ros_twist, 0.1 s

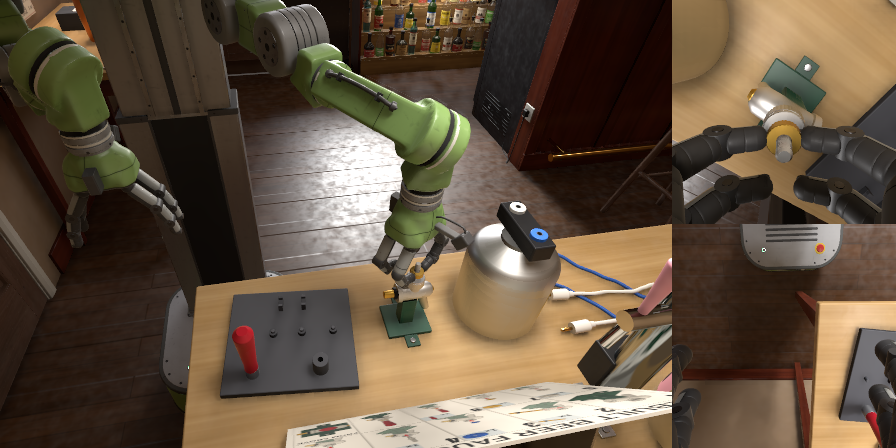R 343 -40 197, 0 0 -100, 0 100 0, 126, tips 18 -74 147, 18 74 147, -18 74 147, -18 -74 147. L 458 398 124, 0 0 -100, 52 -85 0, 19, tips 19 17 132, 18 -18 131, -18 -15 131, -18 15 130. Base. Camera 888 189 644, -73 15 -67, 20 98 0

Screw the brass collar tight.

right_twist: {linear: {x: 0.000, y: 0.000, z: 0.000}, angular: {x: 0.00, y: 0.00, z: 0.00}}
right_gripper: {position: 0.126}
right_thumb: {thumb_x: 0.000, thumb_y: 0.000, thumb_z: 0.000}
right_index: {index_x: 0.000, index_y: 0.000, index_z: 0.000}
right_middle: {middle_x: 0.000, middle_y: 0.000, middle_z: 0.000}
right_ring: {ring_x: 0.000, ring_y: 0.000, ring_z: 0.000}
left_twist: {linear: {x: 0.000, y: 0.000, z: 0.000}, angular: {x: 0.00, y: 0.00, z: 0.00}}
left_gripper: {position: 0.004}
left_thumb: {thumb_x: -0.005, thumb_y: -0.040, thumb_z: -0.018}
left_index: {index_x: 0.000, index_y: 0.059, index_z: -0.032}
left_middle: {middle_x: 0.000, middle_y: 0.056, middle_z: -0.027}
left_ring: {ring_x: 0.000, ring_y: -0.056, ring_z: -0.027}
cmd_vel: {linear: {x: 0.000, y: 0.000}, angular: {z: 0.00}}
